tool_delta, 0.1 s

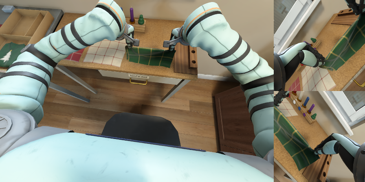R 146 356 322, 0 100 1, 1 -1 100, 0, tips 12 35 106, 17 43 106, 2 42 106. L -40 356 345, 0 100 1, -29 1 -96, 0, tips 12 -31 105, 18 -41 105, 3 -42 105. Base. Head 7 59. Camera 1259, -3 95 31, 100 3 0

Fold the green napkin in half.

R502482504500500499501t502515495i499489496m501495498 L503517503499500500501t502485495i499507498m500503498 B500500500
